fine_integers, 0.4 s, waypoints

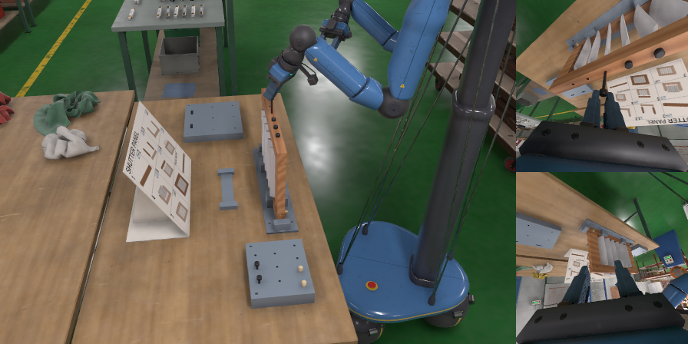R 403 -163 341, 25 69 -68, -94 34 0, 45. L 494 223 345, 46 -14 -88, 28 96 0, 12. Base. Camera 121 1463 982, 26 -77 -59, -95 -31 -2
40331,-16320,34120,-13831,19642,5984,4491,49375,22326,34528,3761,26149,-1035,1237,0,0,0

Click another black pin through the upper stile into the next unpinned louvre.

40313,-16322,34125,-13831,19641,5983,4491,49404,22402,33560,3754,26135,-1026,37,11,2,-1
